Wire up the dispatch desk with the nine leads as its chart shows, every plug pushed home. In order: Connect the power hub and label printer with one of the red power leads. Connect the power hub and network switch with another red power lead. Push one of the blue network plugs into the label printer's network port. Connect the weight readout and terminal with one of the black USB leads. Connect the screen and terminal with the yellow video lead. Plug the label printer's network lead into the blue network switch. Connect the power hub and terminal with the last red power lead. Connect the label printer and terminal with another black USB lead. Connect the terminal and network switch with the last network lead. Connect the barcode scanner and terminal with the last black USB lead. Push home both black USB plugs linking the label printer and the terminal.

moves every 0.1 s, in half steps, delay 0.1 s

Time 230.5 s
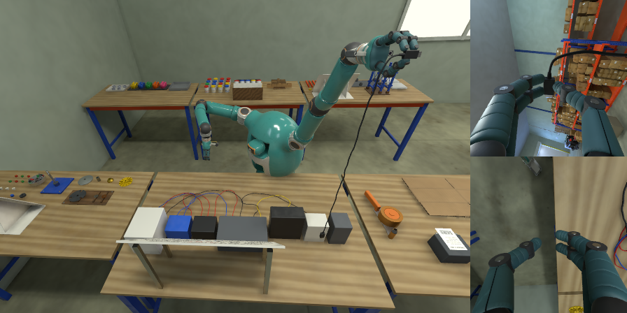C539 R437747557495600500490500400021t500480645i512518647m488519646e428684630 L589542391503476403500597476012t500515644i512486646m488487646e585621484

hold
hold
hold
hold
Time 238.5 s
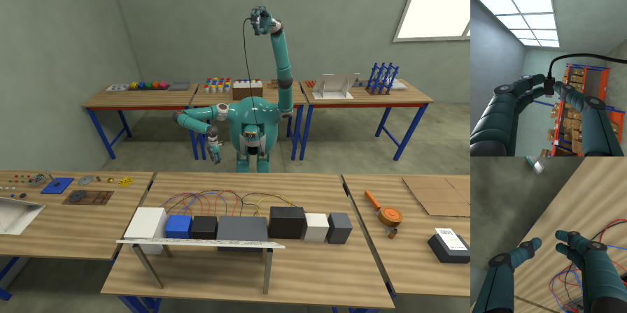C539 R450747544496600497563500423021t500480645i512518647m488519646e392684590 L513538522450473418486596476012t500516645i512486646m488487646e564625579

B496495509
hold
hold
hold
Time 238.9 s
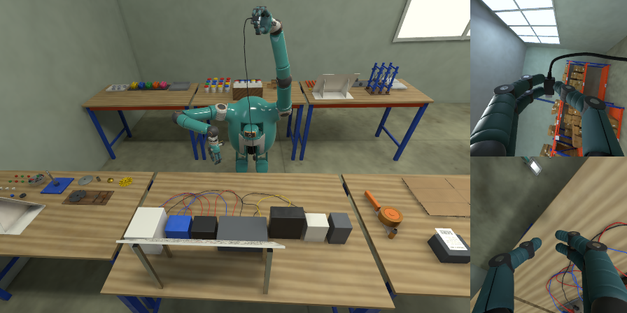C539 R451747544496600497564500423021t500480645i512518647m488519646e392684590 L514538522450473418486596476012t500516645i512486646m488487646e563625581

hold
hold
L481516499501502498500
L463536494505506496500
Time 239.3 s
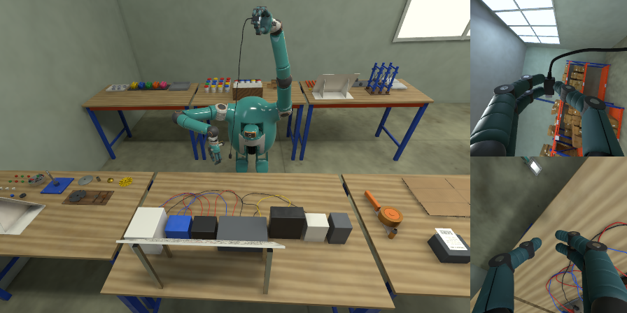C539 R451746544496600497564500423021t500480645i512518647m488519646e392684590 L511541522449474418487596477012t500516645i512486646m488487646e563626579

L443558488509508494500
L429566491510510492500
L422572491511510491500
L423572492511512491500
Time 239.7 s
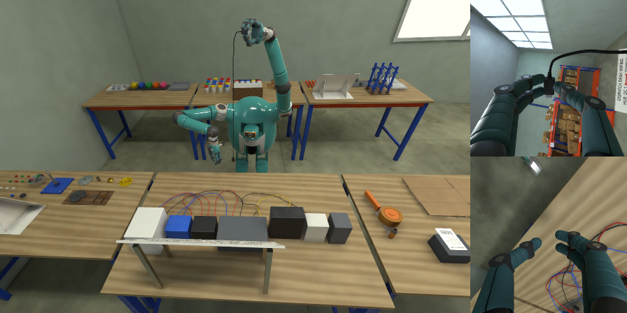C539 R451747544496600497564500423021t500480645i512518647m488519646e392684590 L496555520442483420491599485012t500516645i512486646m488487646e559633571

L425574491510512492500
L426572489510512492500
L423574489511512491500
L422572491511512491500
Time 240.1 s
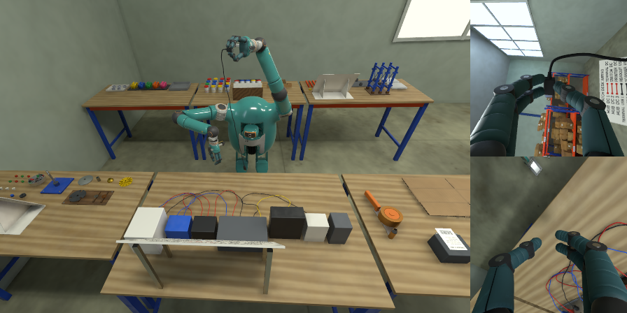C539 R451747544496600497564500423021t500480645i512518647m488519646e392684590 L482570518435492424496600493012t500516645i512486646m488487646e553641565

L423574492511512491500
L432576491513510492500
L455582489514510490500
L484584487517506489500
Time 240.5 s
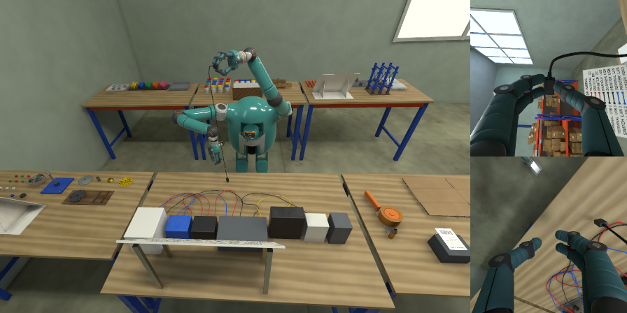C539 R451747544496600497564500423021t500480645i512518647m488519646e392684590 L467589517429505430504600503012t500516645i512486646m488487646e547649561

L532570488517494489500
L571552494517482489500
L596534497514478490500
L600526497512478493500e557502480
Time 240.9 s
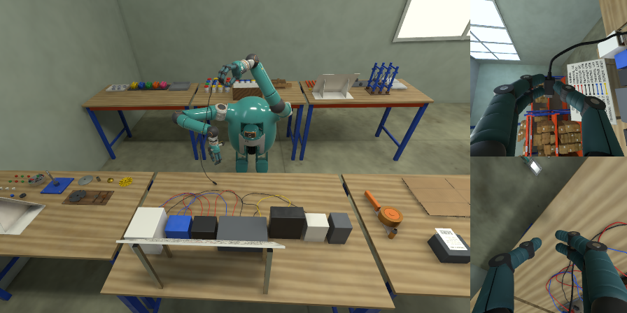C539 R451747544496600497564500423021t500480645i512518647m488519646e392684590 L483600515439517423509599514012t500516645i512486646m488487646e554654554

L603522497512480493500e557500483
L603520494512482493500
L603522494512482493500
L602520498512480493500
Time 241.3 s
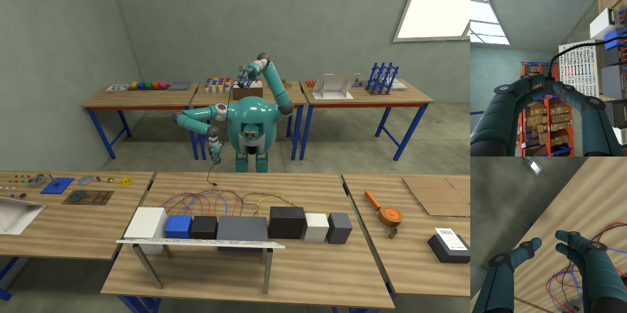C539 R451747544496600497564500423021t500480645i512518647m488519646e392685589 L503604514449525417511597522012t500516645i512486646m488487646e566656551

L602520498512480493500e564494497
L603520497512482493500e586488504
L604522495512480493500e599484513
L603524497512480493500e601484522
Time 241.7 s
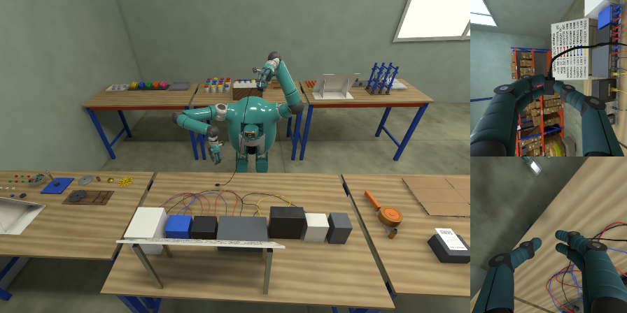C539 R451747544496600497564500423021t500480645i512518647m488519646e392684590 L529610513465534413511594533012t500516645i512486646m488487646e584653551

L600532494512482493500e599490525
L596536497512482493500e602492534
L595546494513486494500e603502537
L593550497517492497500e599508542
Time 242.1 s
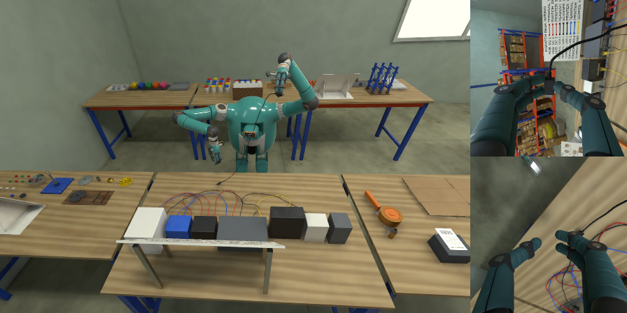C539 R451747544497600497564500423021t500480645i512518647m488519646e392684590 L547617511477542412511591540012t500516645i512486646m488487646e606653558

L590556498518494498500e598510551
L584562496518494498500e584516547
L582566497517494497500e570530535
L580568496517494497500e562538529
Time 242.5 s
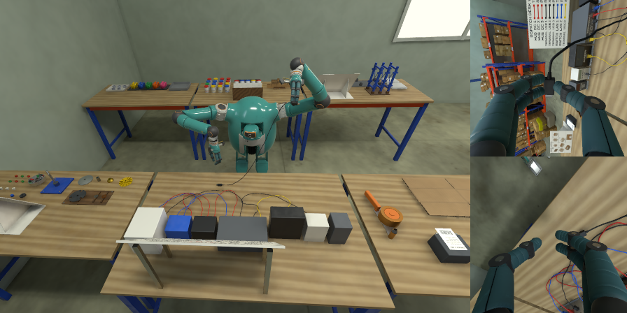C539 R451747544496600497564500423021t500480645i512518647m488519646e392685590 L569633511482554418511584553012t500516645i512486646m488487646e625657567

L579568497518494498500
L579570497518494498500
L580570496517494497500
L580568496517494497500
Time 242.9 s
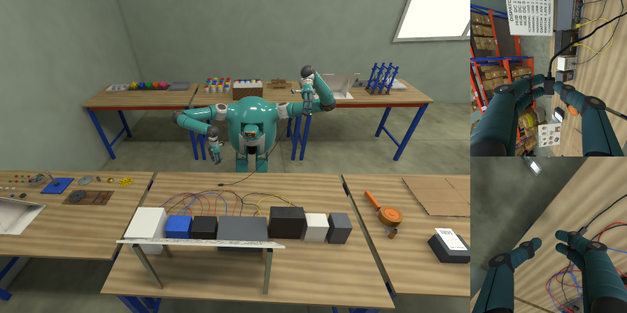C539 R451747544496600497564500423021t500480645i512518647m488519646e392684590 L586649510487565425510576564012t500516645i512486646m488487646e637665574

L579568497517494497500
L579570497517494497500
L579572497517494497500
L577572496517494497500
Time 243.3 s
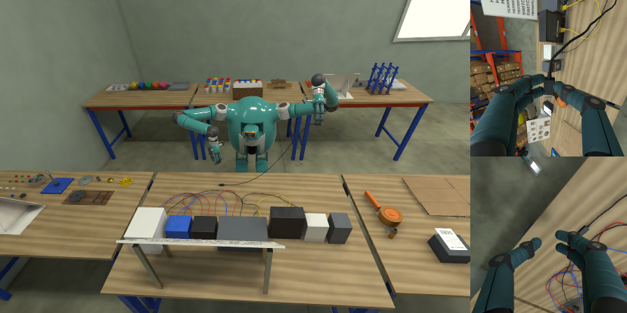C539 R451747544496600497564500423021t500480645i512518647m488519646e392684590 L604664509492574433508568573012t500516645i512486646m488487646e647672585

L574574497516494498500m500516493
L572578497518494498500
L566582498518496498500
L560586499520498499500
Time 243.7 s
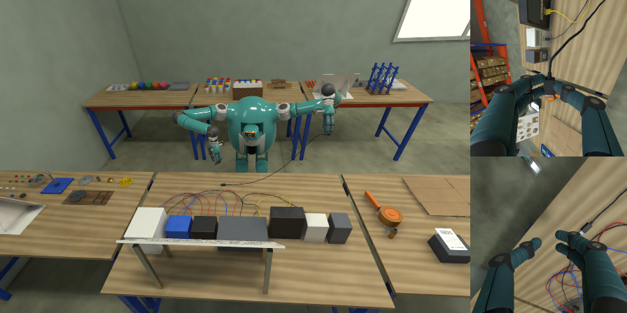C539 R451747544496600497564500423021t500480645i512518647m488519646e392684590 L617680509495581441507559581012t500516645i512486646m488487646e652674596

L558590500521500497500
L553590499521500497500
L548592501523500498500
L548594501523500498500
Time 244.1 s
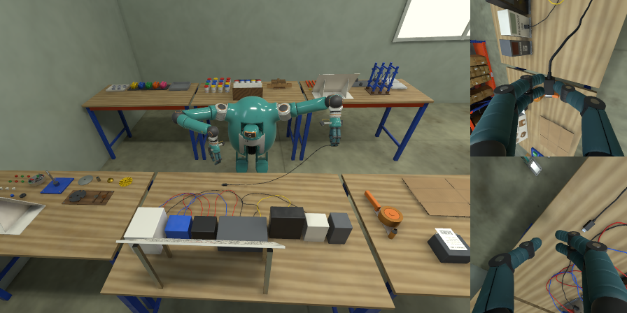C539 R451747544496600497564500423021t500480645i512518647m488519646e392684590 L629700509496590456508545589012t500516645i512486646m488487646e654674601

L546596499520498499500
L546596499520498499500
L547596502521500497500
L548596501521500497500
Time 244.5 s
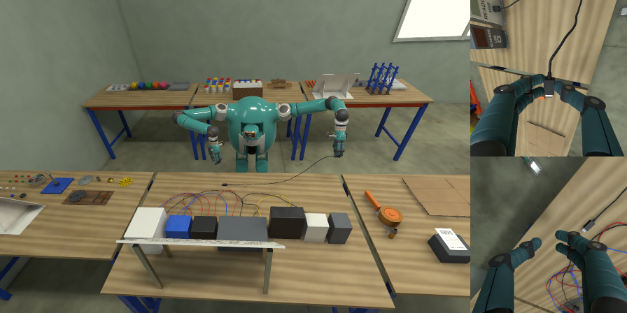C539 R451747544496600497564500423021t500480645i512518647m488519646e392684590 L640724509498596472508528596012t500516645i512486646m488487646e654678599

L546594499520500499500
L546596499521500497500
L548596501521500497500
L545594501520500499500e494536465
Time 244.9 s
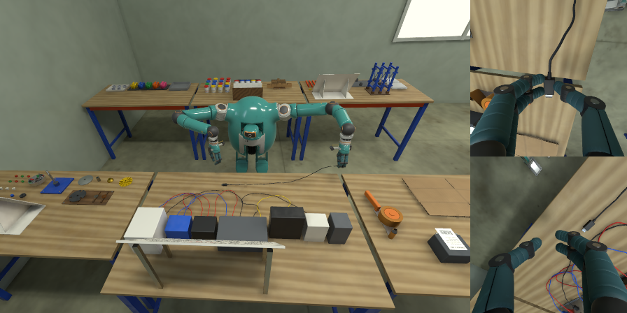C539 R451747544496600497564500423021t500480645i512518647m488519646e392684590 L649742509499599486508514599012t500516645i512486646m488487646e654686593

L542586502518500498500
L536574500517500497500
L529558500514500497500
L520542499508500498500
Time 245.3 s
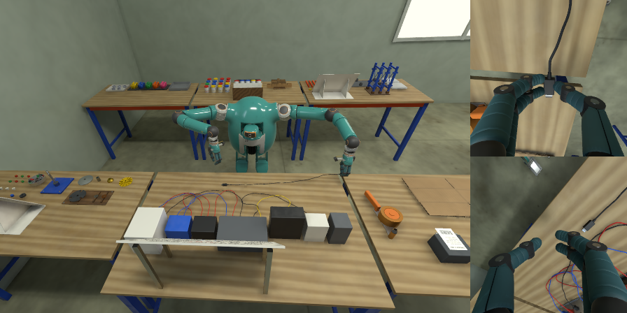C539 R451747544496600497564500423021t500480645i512518647m488519646e392684590 L658760510500600499508501600012t500516645i512486646m488487646e652694585

L510522499
hold
hold
hold
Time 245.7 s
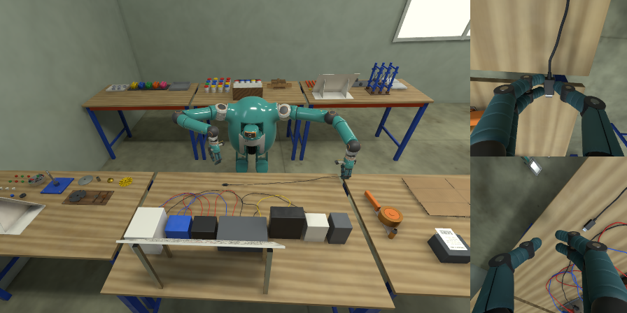C539 R451747544496600497564500423021t500480645i512518647m488519646e392684590 L658761510500600500508500600012t500516645i512486646m488487646e651696584

R507506490500508500500t500498500i500502500m500502500
R513510480500518500500
R520516470501526498500
R523518462499532497500
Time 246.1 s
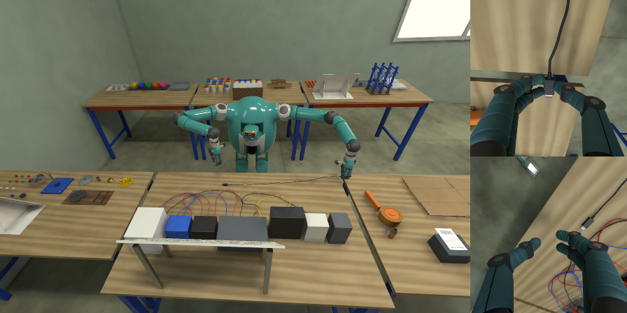C539 R454749539497600498552500414025t500478645i512520647m488520647e394686585 L658761510500600500508500600012t500516645i512486646m488487646e652696584

R525520459498536499500
R527520460498536499500
R527520460498536499500
R527520460498536499500
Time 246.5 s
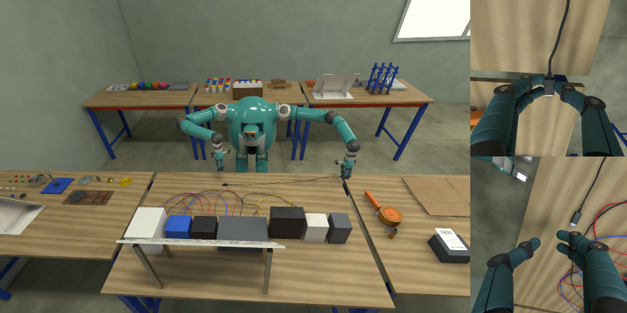C539 R459753531497600498530499404025t500478645i512520647m488520647e400690577 L658761510500600500508500600012t500516645i512486646m488487646e652695584

R524520463498534499500
R522522467498534499500
R522532464498528499500
R524540463498520499500
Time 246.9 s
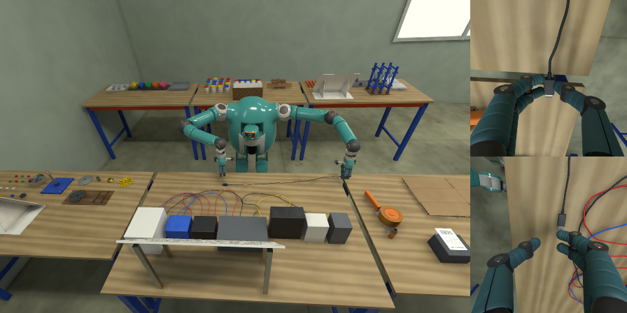C539 R464758523497600499505499400025t500478645i512520647m488520647e406694570 L658761510500600500508500600012t500516645i512486646m488487646e652695584

R521542468498512499500
R516538477498508499500e521516483
R510526485
R506512492
